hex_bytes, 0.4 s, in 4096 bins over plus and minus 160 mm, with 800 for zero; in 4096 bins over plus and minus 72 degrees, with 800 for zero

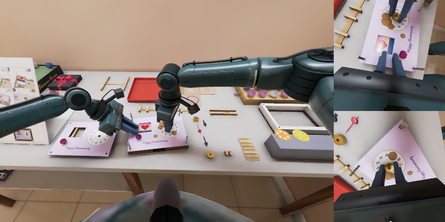R 8 414 347, 0 100 0, -34 0 -94, 22. L -119 413 332, 64 77 8, 12 1 -99, 16. Base. Head 0 44. Camera 457, 0 69 72, 100 0 0

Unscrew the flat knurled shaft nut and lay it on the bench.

8048078067FD7FD2C1FF7800800800800800800DA8800800800800800
